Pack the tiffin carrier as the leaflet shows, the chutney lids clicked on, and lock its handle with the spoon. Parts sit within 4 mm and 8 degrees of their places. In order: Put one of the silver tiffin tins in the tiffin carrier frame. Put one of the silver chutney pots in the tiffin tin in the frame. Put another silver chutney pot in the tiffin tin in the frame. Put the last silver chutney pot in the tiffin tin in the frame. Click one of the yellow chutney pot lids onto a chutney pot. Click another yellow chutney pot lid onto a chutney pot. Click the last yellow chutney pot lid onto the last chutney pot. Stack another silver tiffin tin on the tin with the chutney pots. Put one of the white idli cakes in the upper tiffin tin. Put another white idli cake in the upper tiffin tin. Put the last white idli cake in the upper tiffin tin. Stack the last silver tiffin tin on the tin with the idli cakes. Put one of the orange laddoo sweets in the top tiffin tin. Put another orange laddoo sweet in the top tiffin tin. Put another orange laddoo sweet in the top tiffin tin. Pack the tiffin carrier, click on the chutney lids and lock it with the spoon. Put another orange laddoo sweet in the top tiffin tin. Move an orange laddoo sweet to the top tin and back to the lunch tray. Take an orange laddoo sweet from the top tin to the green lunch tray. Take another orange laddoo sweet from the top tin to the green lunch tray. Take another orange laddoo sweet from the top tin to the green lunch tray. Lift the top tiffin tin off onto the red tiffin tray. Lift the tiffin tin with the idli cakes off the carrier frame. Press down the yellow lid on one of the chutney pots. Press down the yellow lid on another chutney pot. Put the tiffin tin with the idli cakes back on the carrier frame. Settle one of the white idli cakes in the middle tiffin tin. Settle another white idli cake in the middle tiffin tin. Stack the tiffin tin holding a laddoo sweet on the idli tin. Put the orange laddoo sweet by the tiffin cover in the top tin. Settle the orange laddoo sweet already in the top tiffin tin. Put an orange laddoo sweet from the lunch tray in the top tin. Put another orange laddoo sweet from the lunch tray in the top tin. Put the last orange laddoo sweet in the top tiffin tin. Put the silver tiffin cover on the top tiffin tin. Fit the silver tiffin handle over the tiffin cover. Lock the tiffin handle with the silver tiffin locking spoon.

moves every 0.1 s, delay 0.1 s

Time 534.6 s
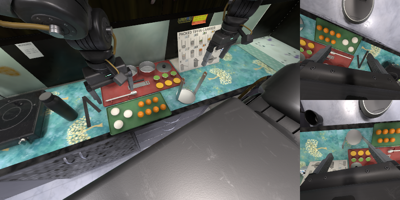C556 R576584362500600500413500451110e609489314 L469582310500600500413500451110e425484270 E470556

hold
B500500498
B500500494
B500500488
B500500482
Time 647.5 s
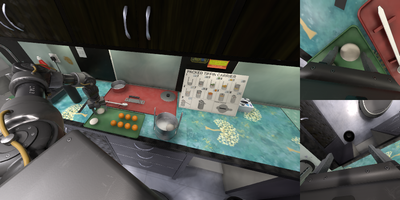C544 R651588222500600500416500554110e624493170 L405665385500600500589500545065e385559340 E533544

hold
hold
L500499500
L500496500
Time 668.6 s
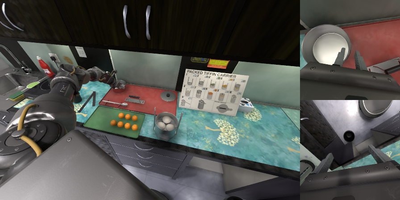C544 R651587222500600500416500554110e623492171 L438653447539579548578500438030e412570355 E533544

L506510506
L502504503
hold
hold
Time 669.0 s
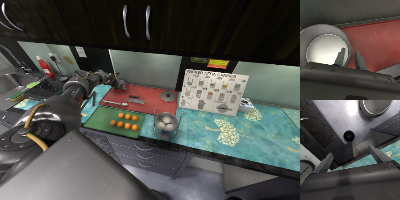C544 R651587222500600500416500554110e623492170 L441658450539579548578500438030e420577356 E533544

hold
hold
hold
L499500500
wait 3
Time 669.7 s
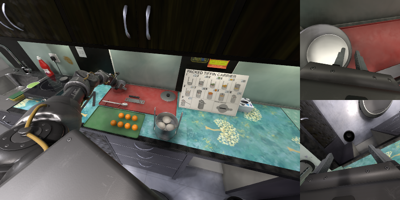C544 R651587222500600500416500554110e623492170 L440658451538579548578500438030e421577356 E533544

L500500500500500500470
hold
hold
hold
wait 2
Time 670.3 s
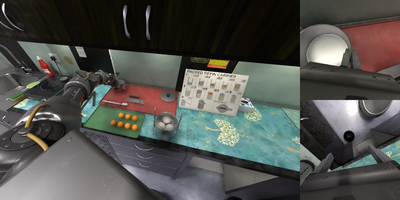C544 R651587222500600500416500554110e623492170 L440658451538579548578500438006e421577356 E533544

L500498500
L500495500
L502488498
L504480495
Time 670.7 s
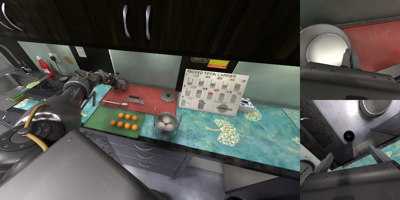C544 R651587222500600500416500554110e623492170 L441657450538579548578500438005e420576356 E533544

L512474486500502500500
L521471474500503500500
L530471464500504500500
L535472458500505500500e468470488
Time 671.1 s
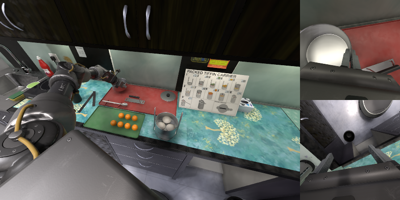C544 R651587222500600500416500554110e623492170 L446648444539579548577500436005e411566355 E533544

L537473456500506500500e474474488
L538473456499506500500
L537472457499505500500
L538471457500506500500
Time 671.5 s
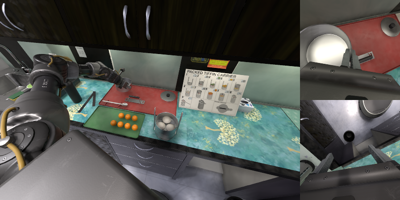C544 R651588222500600500416500554110e624493171 L460638428542579545573500431005e400556350 E533544

L537471457500506500500
L537471457500506500500
L537471458499506500500
L538472457500506500500e503486501
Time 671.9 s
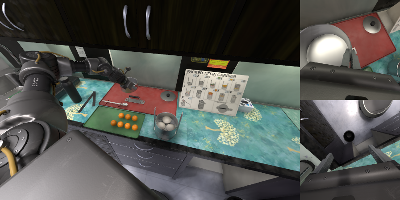C544 R651587222500600500416500554110e624492171 L474627411545579542568501426005e395551347 E533544

L538473457500506500500
L537473457500506500500
L537472456499506500500
L537472457499506500500
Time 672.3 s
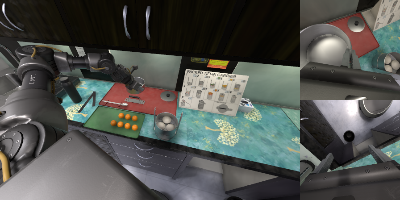C544 R651588222500600500416500554110e624493170 L488616395548579539562501421005e397546348 E533544

L538472457500506500500e523479510
L537473457500505500500e526475510
L533475461500505500500
L528479466500504500500
